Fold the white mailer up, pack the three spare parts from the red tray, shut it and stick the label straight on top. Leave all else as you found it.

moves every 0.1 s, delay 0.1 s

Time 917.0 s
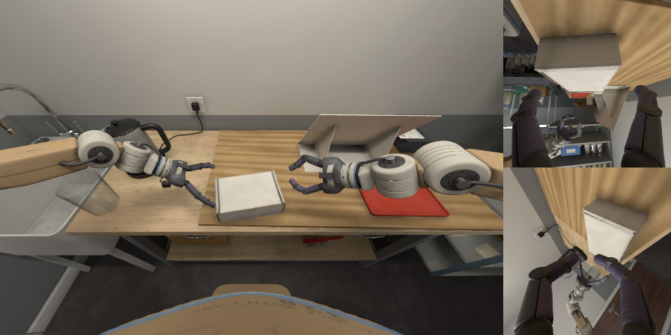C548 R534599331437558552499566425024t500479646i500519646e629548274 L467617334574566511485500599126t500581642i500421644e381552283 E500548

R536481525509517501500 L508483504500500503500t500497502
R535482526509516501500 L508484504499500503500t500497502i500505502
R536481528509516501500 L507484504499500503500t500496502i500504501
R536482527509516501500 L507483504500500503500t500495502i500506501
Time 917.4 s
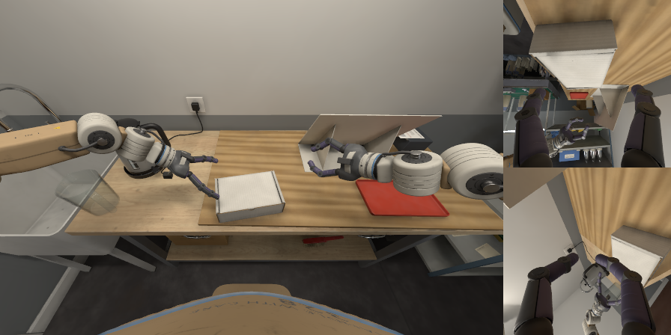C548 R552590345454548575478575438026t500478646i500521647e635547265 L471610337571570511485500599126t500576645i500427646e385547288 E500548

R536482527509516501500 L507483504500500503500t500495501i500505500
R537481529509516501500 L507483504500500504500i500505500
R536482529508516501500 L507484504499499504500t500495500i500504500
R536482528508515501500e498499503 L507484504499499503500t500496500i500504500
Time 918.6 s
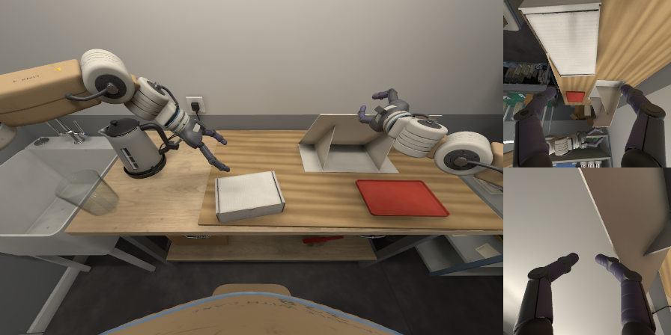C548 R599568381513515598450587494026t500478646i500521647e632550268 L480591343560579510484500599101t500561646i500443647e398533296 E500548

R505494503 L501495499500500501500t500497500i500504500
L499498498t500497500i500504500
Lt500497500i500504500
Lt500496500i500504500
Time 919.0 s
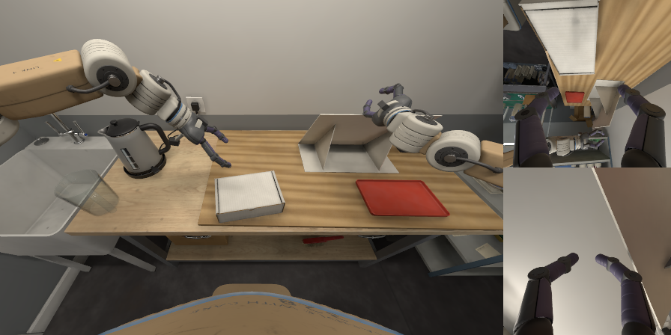C548 R602566384519511598450587500026t500478646i500521647e630550271 L480589344559580510483500599093t500557646i500448647e400530296 E500548

Lt500496500i500504500
R498499499 L498500498t500496500i500504500
R497499499 L497500498t500497500i500504500
Lt500497500i500505500
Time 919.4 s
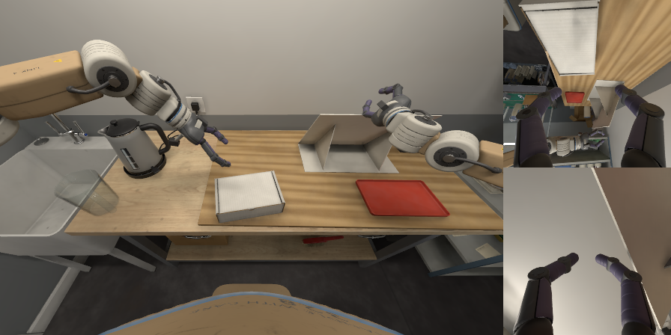C548 R602567384519511598450587500026t500478646i500521647e630551271 L480590344559580510483500599082t500552646i500453647e400531296 E500548

Lt500497500i500505500
Lt500496500i500505500
Lt500496500i500505500
Lt500496500i500505500
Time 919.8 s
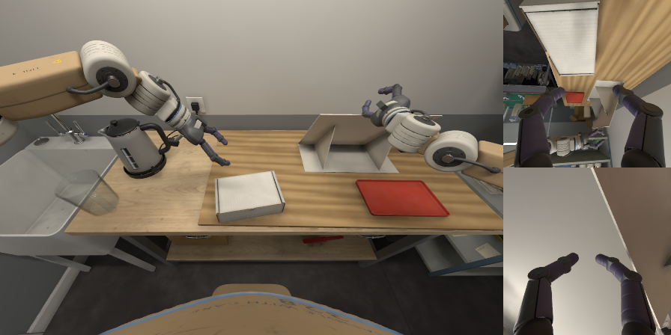C548 R602567384519511598450587500026t500478646i500521647e630551271 L480590344559580510483500599074t500548646i500458647e400531296 E500548

Lt500497500i500505500
Lt500497500i500505500
Lt500496500i500505500
Lt500496500i500505500
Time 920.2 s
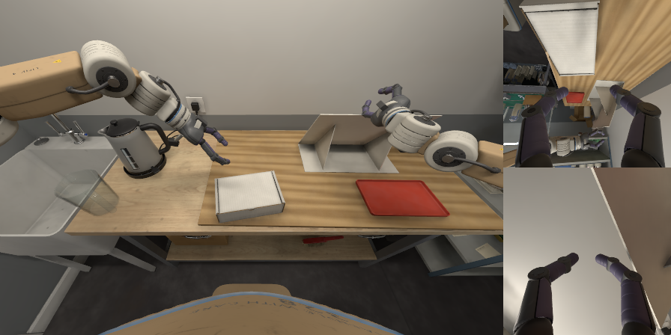C548 R602567384519511598450587499026t500478646i500521647e630551271 L480590344559580510483500599064t500544646i500463647e400531296 E500548

Lt500495500i500505500 B500499500
Lt500495500i500505500 B500493500
Lt500495500i500505500 B500484500
Lt500495500i500505500 B500474500
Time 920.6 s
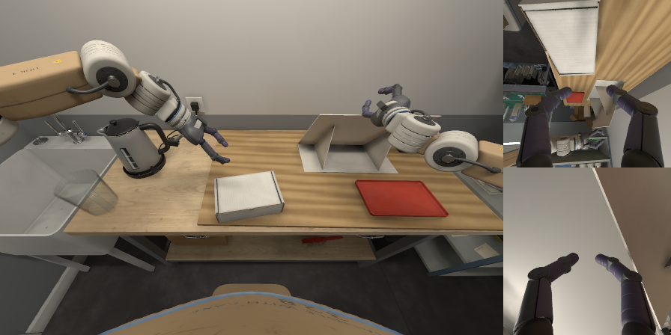C548 R602566384519511598451587500026t500478646i500521647e631551271 L480590344559580510483500599051t500537646i500470647e401531296 E500548

Lt500495500i500506500 B501465500
Lt500495500i500506500 B501456500
Lt500495500i500506500 B500448500
Lt500494500i500506500 B500443500
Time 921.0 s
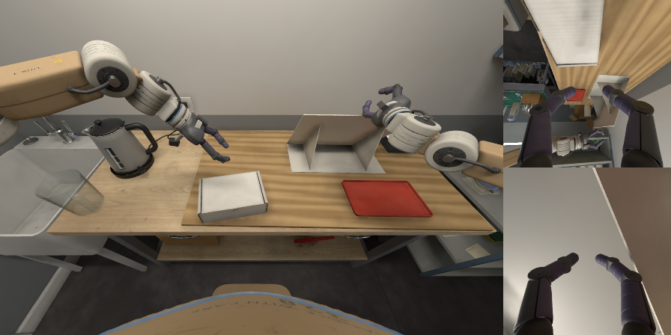C548 R602567384519511598450587499026t500478646i500521647e628551271 L480590344559580510483500599040t500532646i500475647e398531296 E500548

Lt500494500i500506500 B501438500
Lt500494500i500506500 B501433501
Lt500494500i500506500 B501432501
Lt500494500i500506500 B501431500
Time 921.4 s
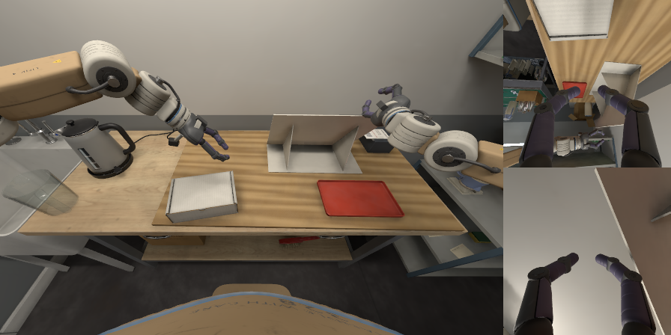C548 R602567384519511598450587499026t500478646i500521647e630551271 L480590344559580510483500599024t500523646i500483647e400531296 E500548

Lt500494500i500506500 B501433500
Lt500494500i500506500 B500436500
Lt500494500i500506500 B500440500
Lt500494500i500506500 B500448500
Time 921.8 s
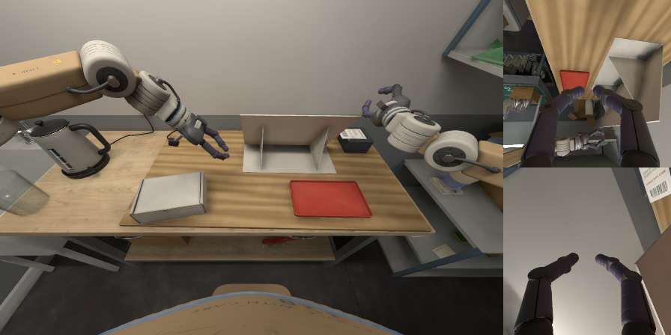C548 R602567384519511598450587499026t500478646i500521647e626551271 L480590343559580510483500599011t500517646i500489647e396531296 E500548

Lt500494500i500506500 B501456500
Lt500494500 B501463500
Lt500494500 B500472500
Lt500496499i500502499 B500481500
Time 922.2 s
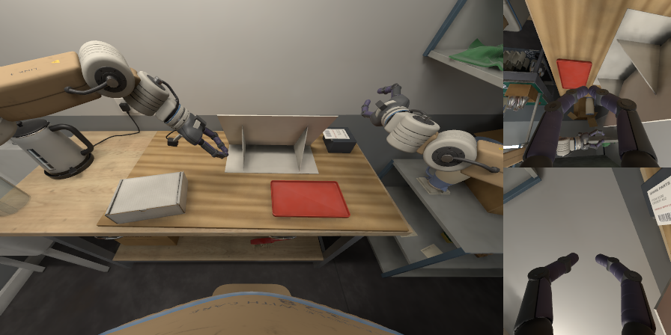C548 R601567384519511598450587499026t500478646i500521647e627551272 L479590344559580510483500599000t500510647i500495647e397531296 E500548

R499498498500501500500 Lt500491496i500514493
Lt500495497i500509496
Lt500497498i500506497
hold
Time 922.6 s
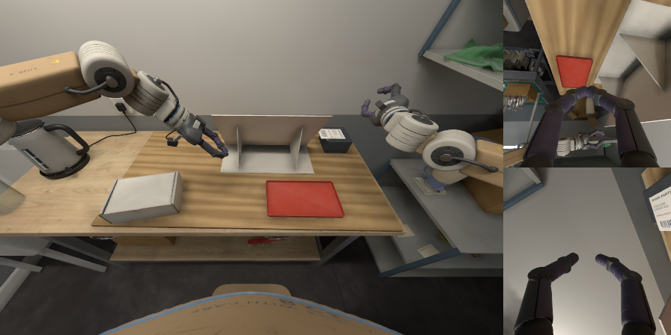C548 R601567384519511597450587500026t500478646i500521647e629551272 L479590344559580510483500599000t500508646i500495647e399531296 E500548

R503499498
hold
Lt500497499i500505498
hold
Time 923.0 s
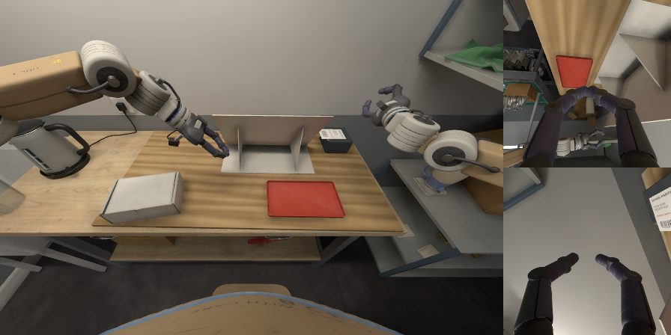C548 R602567384519511597450587500026t500478646i500521647e630551272 L480590344559580510483500599000t500508646i500495647e400531296 E500548

hold
R498500499 L499500498
R499505498e498514501 L499505498e503512502
R499512498e498527500 L499513499i500504498e503523503
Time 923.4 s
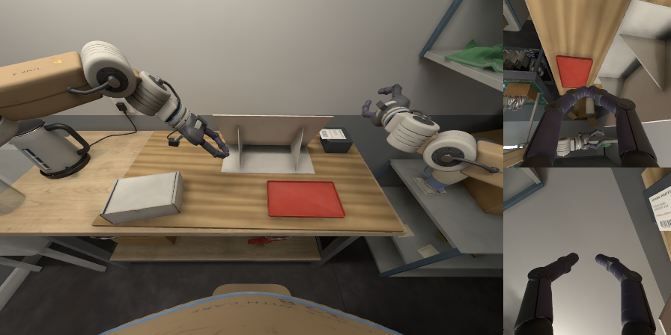C548 R602567384519511597450587500026t500478646i500521647e630552271 L480590343559580510483500599000t500508646i500495647e400532296 E500548

R499519499e497534500 L499521499e503530503
R499524499e496534501 L500524499e503531503
R499522499e497531501 L499522498t500498499e503528502
R499520498e497530501 L499521498e503527502
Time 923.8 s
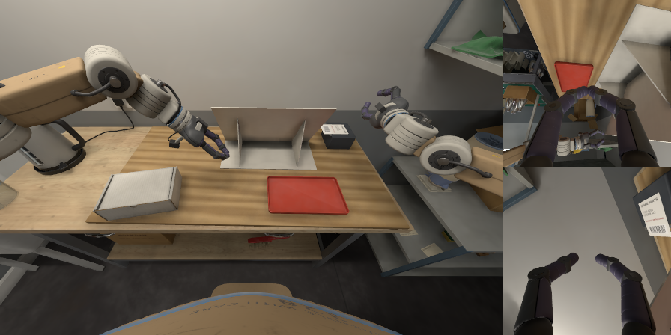C548 R602569384519512597450587499026t500478646i500521647e629555271 L480592343559580510483500599000t500508646i500495647e400534297 E500548

R499517498e497527501 L499519498e503524502
R499516498e498524502 L499517499t500498498e503522502
R499518499e498527502 L499519499e503524502
R499520499e497530501 L499520498e503527502
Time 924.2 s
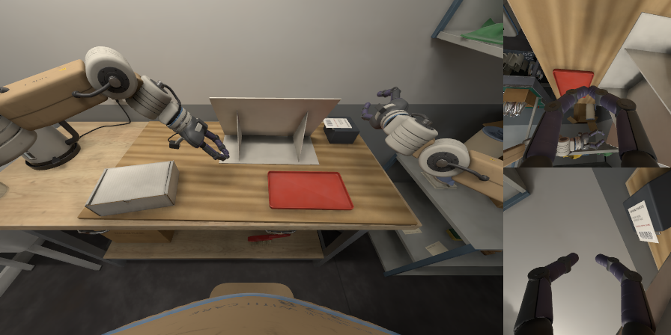C548 R602568383519511597450587500026t500478646i500521647e629559270 L480591343559580510483500599000t500509645i500495646e400537297 E500548

R499519499e497529501 L499519498e503526502
R499515499e497527501 L499516498e503523502
R499510498e498525501 L499511499e504520503
Re498516501 Le505512502
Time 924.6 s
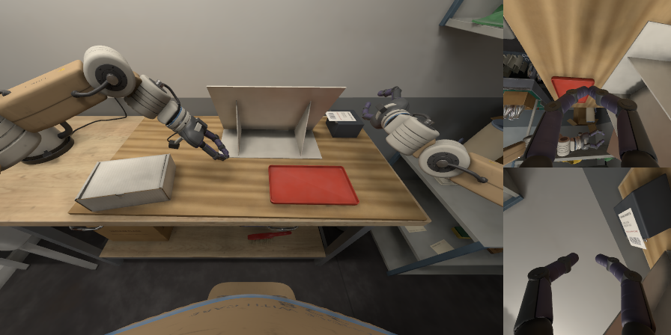C548 R602568383519511597450587500026t500478646i500521647e628561269 L480591343559580510483500599000t500509645i500495646e400538297 E500548

hold
L500498498
hold
hold
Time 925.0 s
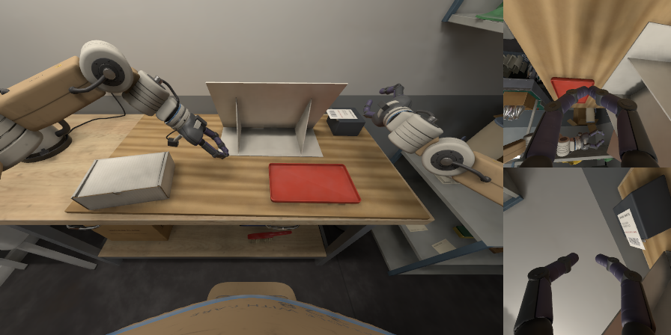C548 R602566383519511597450587500026t500478646i500521647e628563269 L480589343559580510483500599000t500509645i500495646e401539297 E500548

R487506507
R475513515
R470516518
R470516518
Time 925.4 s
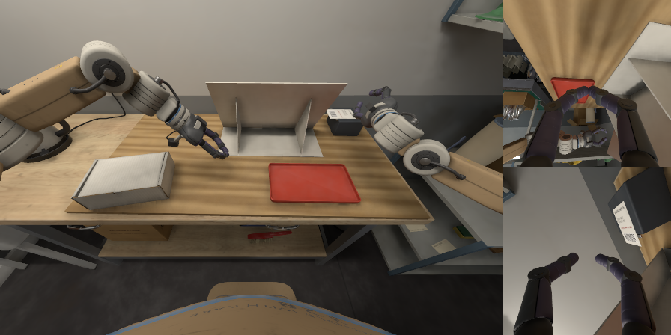C548 R594571388519512597450587500026t500478646i500521647e621567275 L480589343559580510483500599000t500509645i500495646e401539297 E500548

R472515516 L499499498
R475512513
R482508509
R492503504
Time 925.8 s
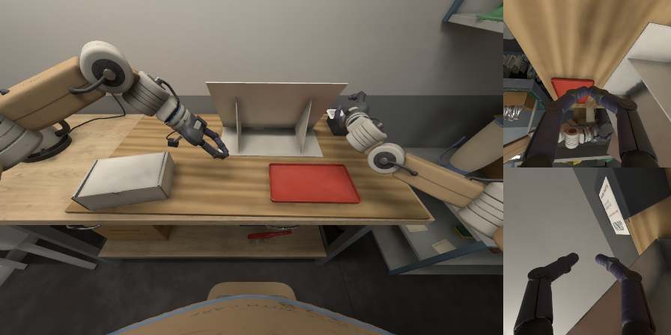C548 R584577395519511597450587500026t500478646i500521647e612570282 L480589342559580510483500599000t500509645i500495646e401539297 E500548

R497501500
hold
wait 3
R501498498
Li500503498
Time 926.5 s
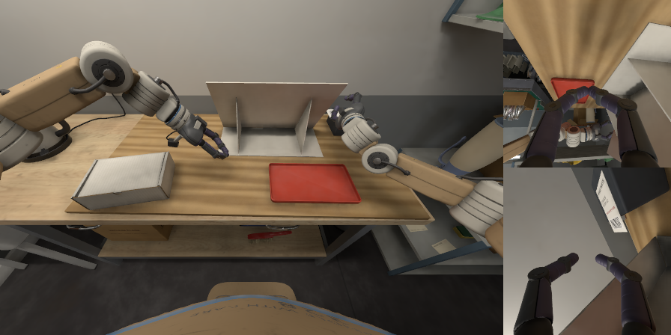C548 R583578395519511597450587500026t500478646i500521647e611570283 L480589342559580510483500599000t500509645i500495646e401539297 E500548

hold
hold
R500515504500501500500
R501531509
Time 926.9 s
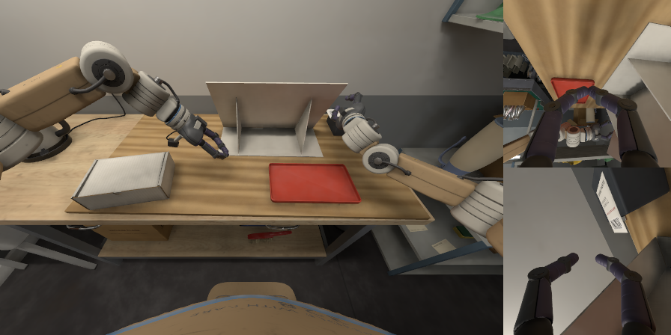C548 R584578395520511597450587500026t500478646i500521647e610571283 L480589342559580510483500599000t500509645i500495646e401539297 E500548

R501537510501502500500
R501536509
R501530508
R502523508
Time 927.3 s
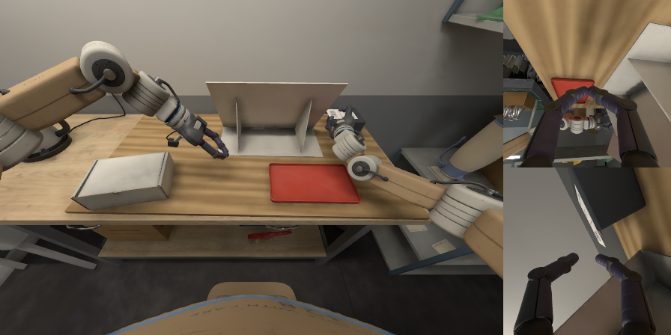C548 R585594400521511597450587501026t500478646i500521647e602577285 L480590342559580510483500599000t500509645i500495646e401539297 E500548

R502513511
R503504514
R503499514
R503499512
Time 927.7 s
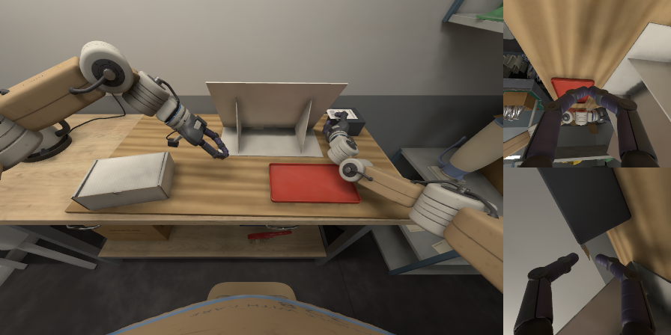C548 R586600405521510597450587502026t500478646i500521647e596578287 L480589342559580510483500599000t500509645i500495646e401539297 E500548

R502498507
R501498502
R500498500
hold
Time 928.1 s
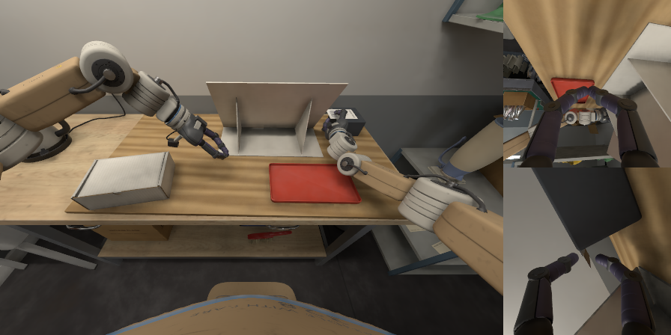C548 R587600410521511597450587501026t500478646i500521647e592576290 L480589342559580510483500599000t500509645i500495646e401539297 E500548

hold
hold
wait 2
R500497497
hold
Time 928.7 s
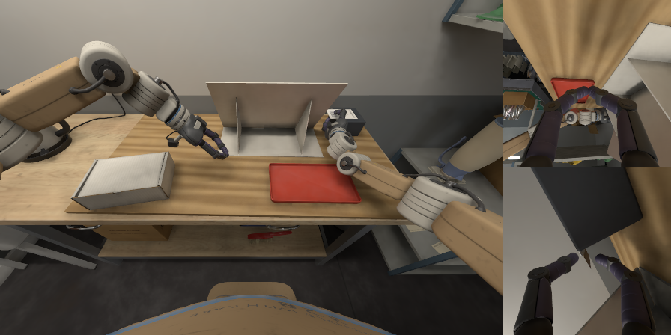C548 R587600410521511597450587501026t500478646i500521647e592576290 L480590342559580510483500599000t500509645i500495646e401539297 E500548

hold
hold
Rt500505500i500495500
hold
Rt500505500i500495500
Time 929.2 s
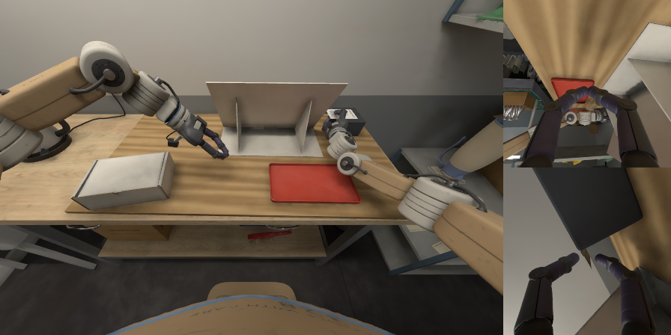C548 R587600410521511597450587501019t500482646i500518647e592576290 L480590342559580510483500599000t500509645i500495646e401539297 E500548

Rt500505500i500494500
Rt500505500i500495500
Rt500505500i500494500
Rt500505500i500494500
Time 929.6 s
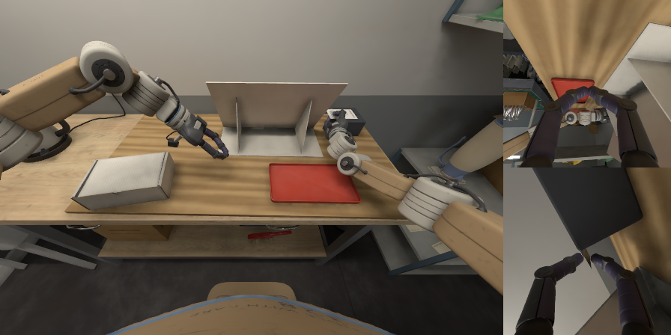C548 R587600410521511597450587501007t500488646i500512647e592576290 L480590342559580510483500599000t500509645i500495646e401539297 E500548

Rt500505500i500494500
Rt500505500i500494500
Rt500502499i500496498
Rt500505497i500492496
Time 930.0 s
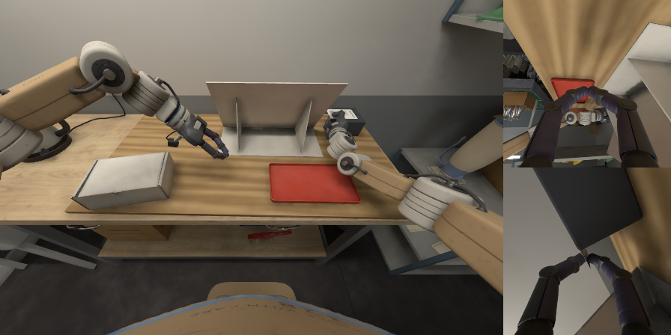C548 R586600410521511597450587501000t500491647i500508648e592576290 L480589342559580510483500599000t500509645i500495646e401539297 E500548

Rt500506497i500491495
Rt500507497i500490495
Lt500498499
Rt500507497i500490496
hold
Rt500505498i500493497
R500495497 Li500503499
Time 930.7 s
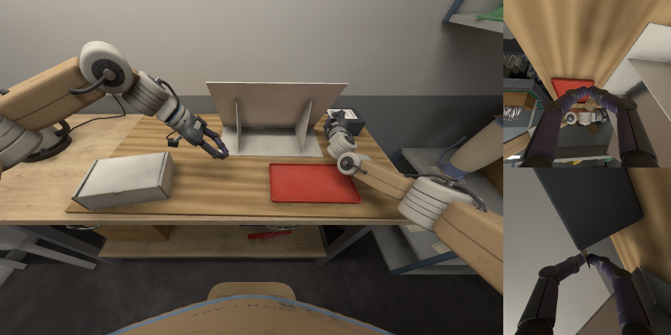C548 R587600410521511597450587501000t500492646i500506646e592576290 L480590342559580510483500599000t500509645i500495646e401539297 E500548

R501489497
R502484497t500506498i500492497
R502482498t500506497i500491496
R503479498t500505498i500492497
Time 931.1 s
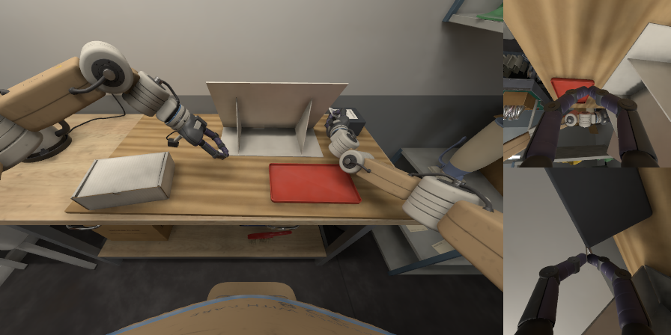C548 R587596409522511597450587501000t500493646i500506646e595575289 L480590342559580510483500599000t500509645i500495646e401539297 E500548

R505476498t500504498i500494497
R507472498i500493497
R507468498i500494497
R505466498
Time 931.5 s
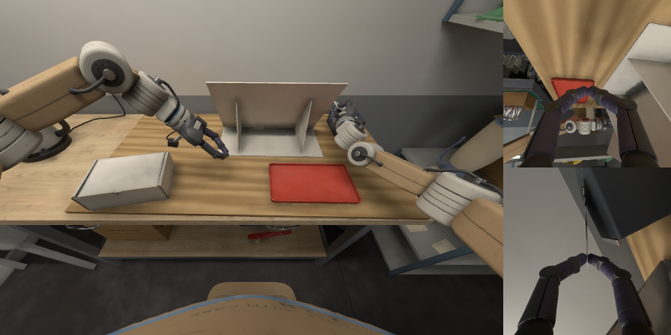C548 R590586409522511597450587502000t500493646i500506646e601570289 L480589342559580510483500599000t500509645i500495646e401539297 E500548

R502464498
R500468499
R499481499
R499490498
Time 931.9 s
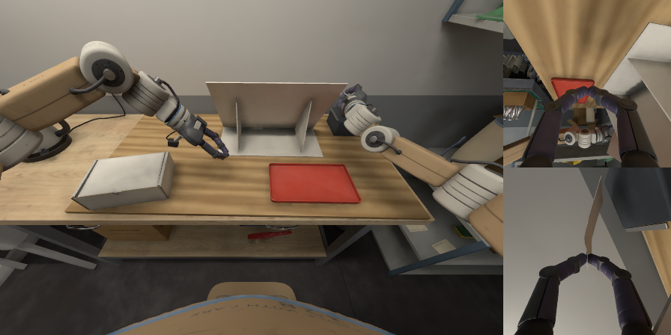C548 R591573409522511597450587502000t500493646i500506646e605566289 L480589342559580510483500599000t500509645i500495646e401539297 E500548

hold
hold
Li500504499
hold
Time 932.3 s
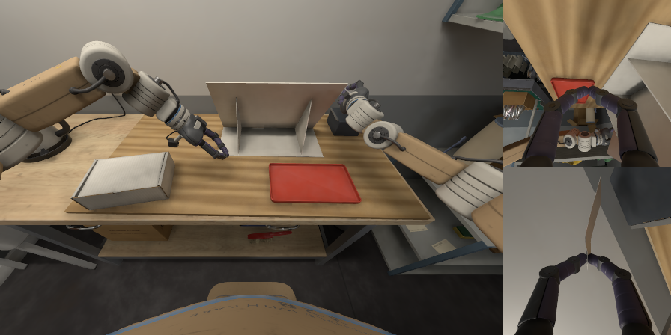C548 R591572409522511597450587501000t500493646i500506646e605566289 L480590342559580510483500599000t500509645i500495646e401539297 E500548

hold
hold
R499499499
hold
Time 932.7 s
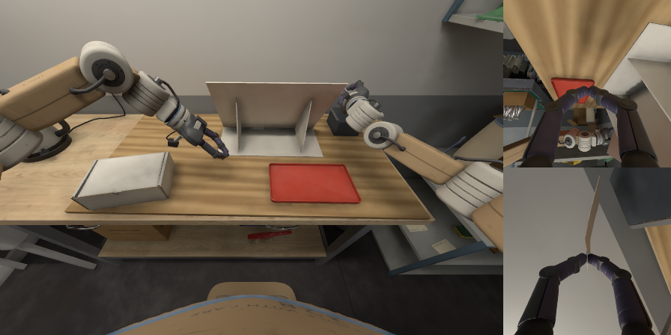C548 R591572409521511597450587501000t500493646i500506646e605566289 L480589342559580510483500599000t500509645i500496646e401539297 E500548

hold
hold
R500498477499494500500
R499498455498488501500
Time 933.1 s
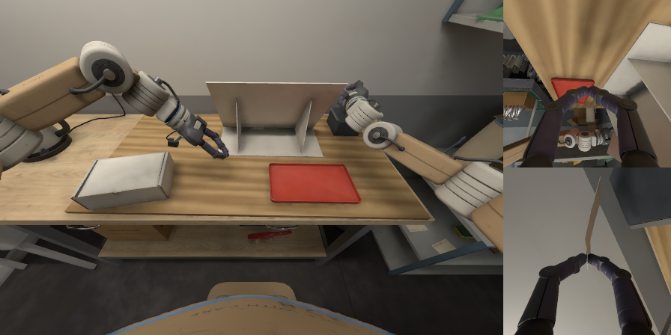C548 R590572409521511597450587501000t500493646i500506646e608566287 L480590342559580510483500599000t500509645i500496646e401539297 E500548

R499497443498484501500t500505498i500493497
R496497444498483501500t500506497i500491496
R493499447498482500500t500507497i500490496e538485459
R490500448498481500500t500508497i500488495e534480459
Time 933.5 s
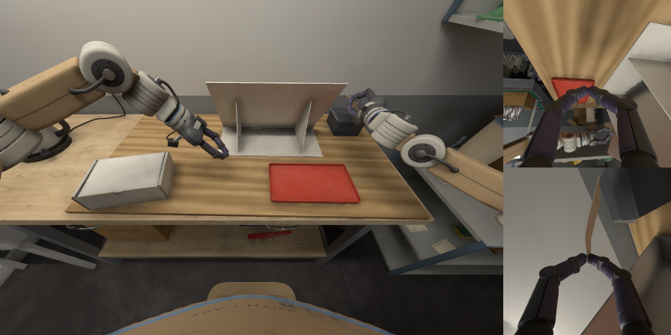C548 R588572387499514599450586487000t500493645i500506646e628563269 L480589342559580510483500599000t500509645i500496646e401539297 E500548

R488500449498481501500t500509496i500487494
R485500453498481501500t500510496i500485493 Li500503498
R483499456498480500500
R480499459498480500500t500510495
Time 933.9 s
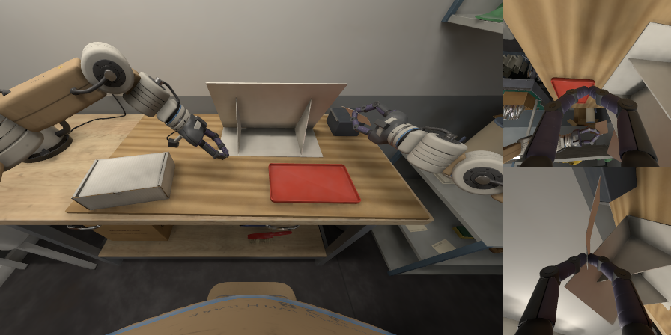C548 R583573366472517595455585472000t500494646i500506646e638555253 L480590343559580510483500599000t500509645i500496646e401539297 E500548

R478500463498481501500
R476500465498480501500
R474500469498480501500
R472500473499480501500
